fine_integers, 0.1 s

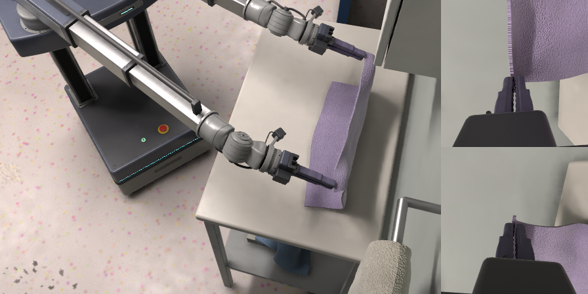R 1047 222 984, 71 63 -31, -23 -21 -95, 3. L 776 529 984, 71 63 -31, -24 -20 -95, 3. Camera 1419 -190 2105, -47 19 -86, 51 86 -9
104660,22182,98374,-17608,7943,-5751,255,77582,52920,98426,-17577,7947,-5727,254

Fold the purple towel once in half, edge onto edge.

104697,22192,95300,-17691,7994,-5706,0,77570,52961,95356,-17664,7996,-5683,0
